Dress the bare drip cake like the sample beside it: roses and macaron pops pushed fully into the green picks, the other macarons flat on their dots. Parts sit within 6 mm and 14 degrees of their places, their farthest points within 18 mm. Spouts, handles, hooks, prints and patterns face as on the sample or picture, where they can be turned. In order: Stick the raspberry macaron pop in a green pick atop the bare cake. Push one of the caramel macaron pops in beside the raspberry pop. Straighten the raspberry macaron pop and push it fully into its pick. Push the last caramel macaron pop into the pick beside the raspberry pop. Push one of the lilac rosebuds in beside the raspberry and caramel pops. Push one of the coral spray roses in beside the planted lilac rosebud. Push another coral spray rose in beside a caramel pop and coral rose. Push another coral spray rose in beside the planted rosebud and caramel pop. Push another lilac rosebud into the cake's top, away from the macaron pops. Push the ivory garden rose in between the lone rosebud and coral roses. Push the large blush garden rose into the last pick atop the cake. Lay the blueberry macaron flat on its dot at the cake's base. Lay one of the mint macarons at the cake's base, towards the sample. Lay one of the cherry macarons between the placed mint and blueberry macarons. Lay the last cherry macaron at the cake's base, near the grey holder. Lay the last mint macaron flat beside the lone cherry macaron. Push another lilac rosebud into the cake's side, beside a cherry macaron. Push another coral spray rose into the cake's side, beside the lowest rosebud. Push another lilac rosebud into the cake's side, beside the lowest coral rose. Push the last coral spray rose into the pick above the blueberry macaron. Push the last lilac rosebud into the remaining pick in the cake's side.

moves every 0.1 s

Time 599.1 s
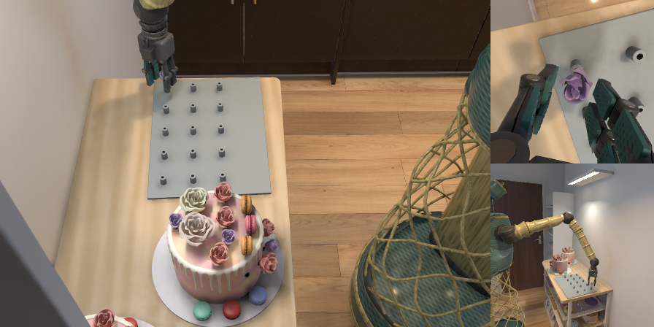C553 R444775526498600492589498455043e498622484

hold
R500499500500500500500
hold
hold
hold
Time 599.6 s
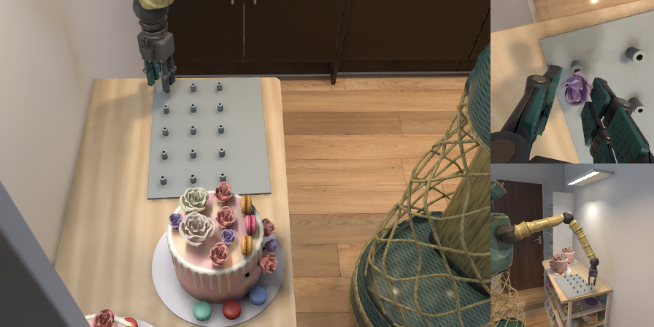C553 R444775527499600492589498455035e498622483

R501499499500500500497
R501500499
hold
hold
R500501499
hold
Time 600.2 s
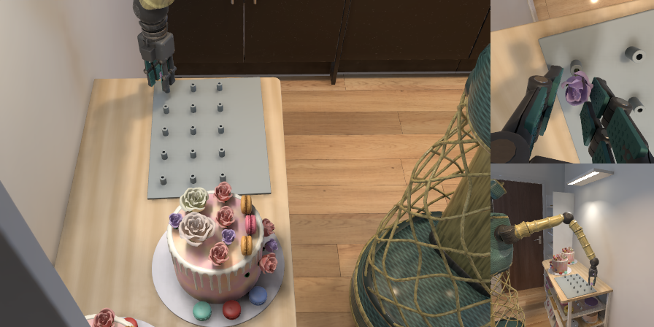C553 R444775526499600492589498455033e497622483

hold
hold
R500494500
R500488500
R500483499
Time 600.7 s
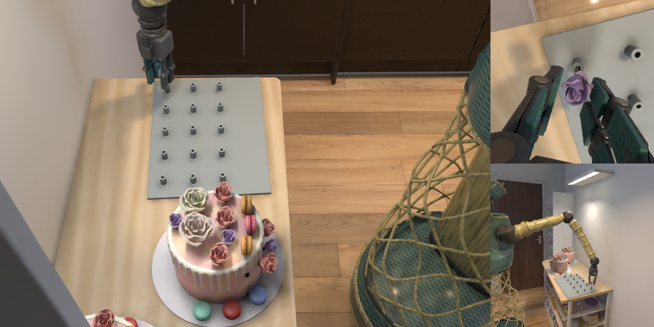C553 R443772526499600492589498455032e498620483

R501481499
R501479499
R501479498e505486493
R507482490501500501500e507482487
R515485481502501502500e510477483
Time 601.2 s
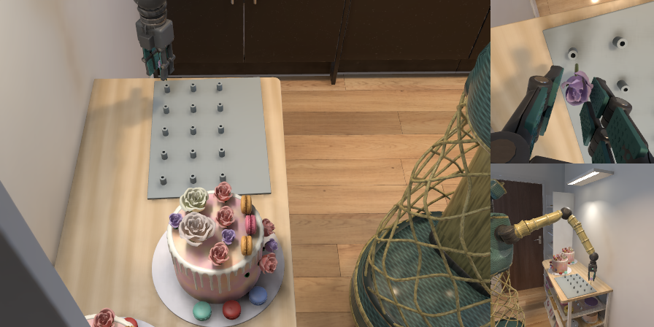C553 R445762524497600493589499454032e501611480

R525488470504501504500e513472480
R532490462505501505500e516468479
R536491458505502505500e518467481
R536492458504502505500e518468486
R535492458504502504500e518470494
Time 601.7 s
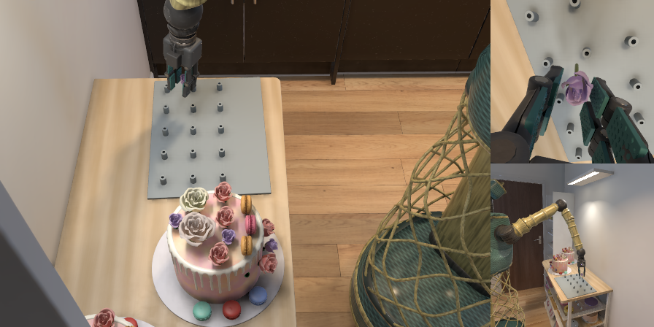C553 R461758506488599501587511452032e510594471

R535492458504502504500e517471503
R535492458504502505500e516473516
R536492458504502505500e512477532
R536492459504502504500e509484537
R534491460504501505500e506491528
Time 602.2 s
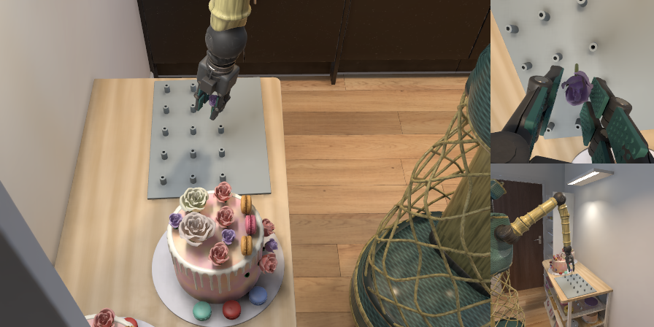C553 R481754483479597510584523450032e517581484

R534492460505502505500e503496510
R535492458505502505500e501498494
R536492458504502504500e501499479
R536492459504502505500e502499468
R535492460504502505500e504499460
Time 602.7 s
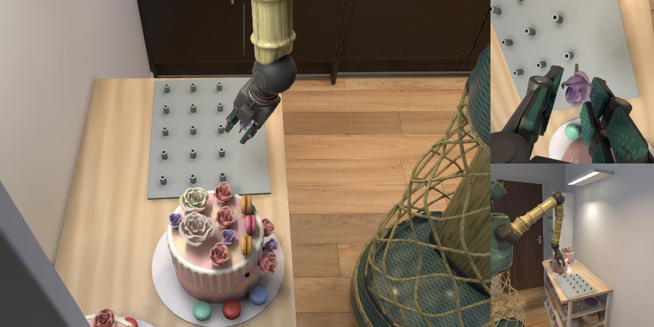C553 R502749459469593520578537450032e519579479

R535493460504502504500e507499454
R536493459505502504500e510499448
R535492459505502505500
R534492458504502505500
R531492457504502505500e522499444
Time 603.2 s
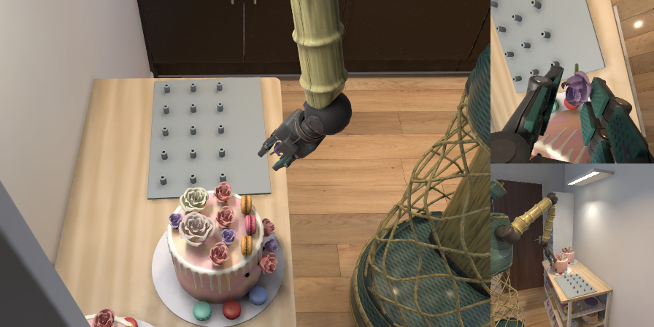C553 R519746438462588529573548450032e526579449

R525491454505502505500e525500447
R519491451505502505500
R511491449505502505500
R504491447504501506500
R497490447504501506500
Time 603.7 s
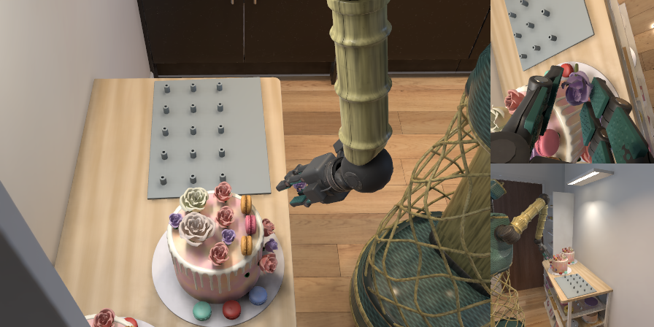C553 R528740409453579539564561454032e540580423

R491490448504502505500
R488491448504502505500
R488491449504501506500
R488490448504501506500
R488491447503501506500
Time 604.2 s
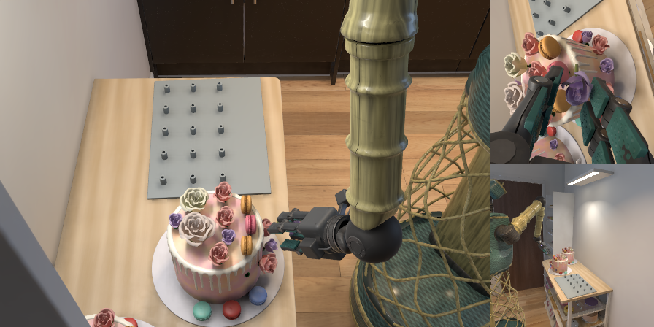C553 R522735380447571547556571457032e547585409

R487496448504501507500
R487504450504501507500e505531471
R489519456504501507500e492546474
R490533466504501507500e482558479
R492542481503501506500e476561487
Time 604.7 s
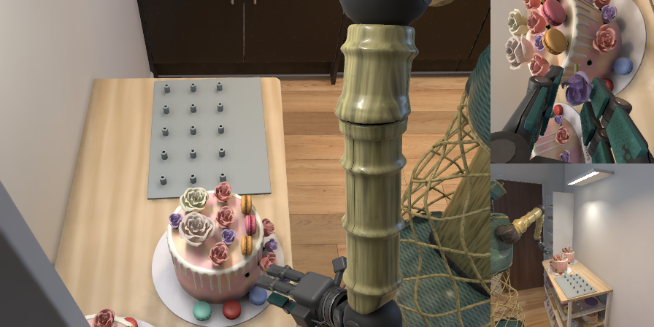C553 R517744356441560553546580461032e546606395

R494542494502500504500e478553493
R494530504501499503500e486532498
R495516507
R497506506
hold
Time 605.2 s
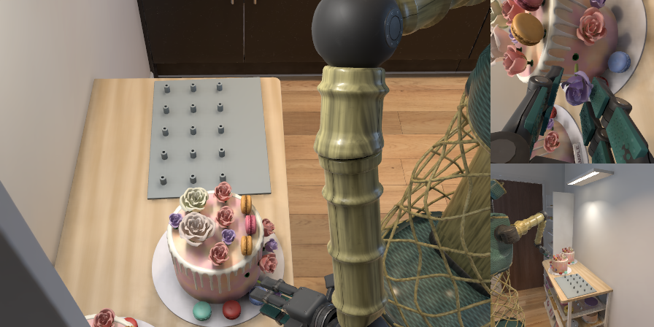C553 R515755357438557554543582463032e539622393

hold
hold
R495503507498499500500
R491507514497499499500
R490508515498499499500
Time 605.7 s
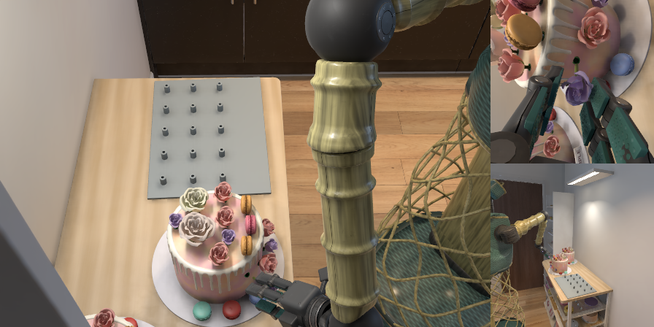C553 R512757361438559552544581461032e537621395

R491508510
R494507507
R495506506
R496504505
R497503504
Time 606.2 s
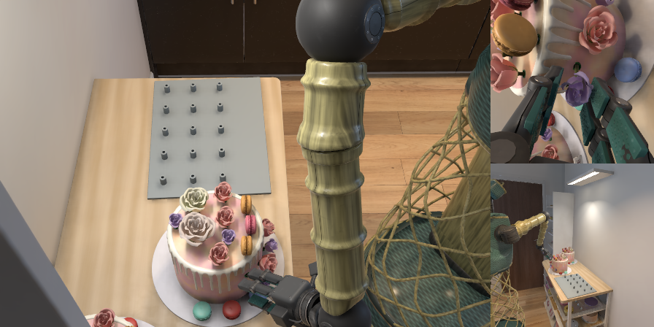C553 R509760364438559551545580461032e535623397

R498502503
hold
hold
hold
R500499500500500500504
hold
